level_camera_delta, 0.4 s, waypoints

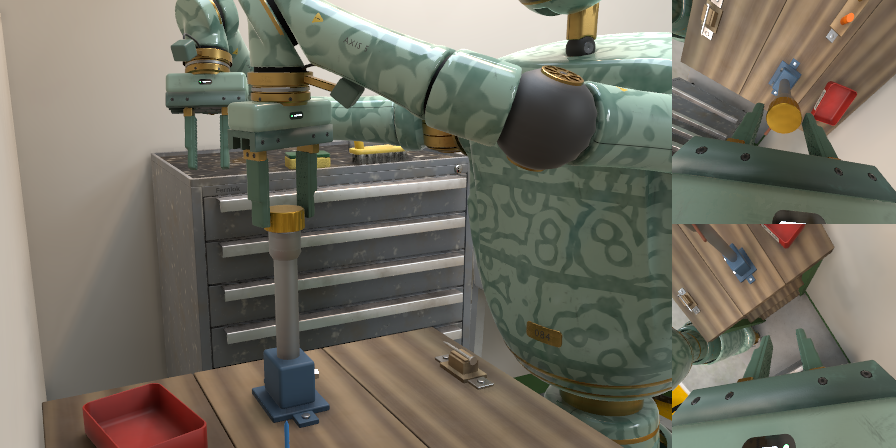R -181 135 969, 2 95 -31, -100 0 -4, 34. L -60 161 750, -1 100 1, -71 1 -71, 55. Base. Camera 394, 0 23 97, 100 1 0

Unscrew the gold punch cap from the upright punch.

R500500500500500500499 L500501500500579501500 B500500500
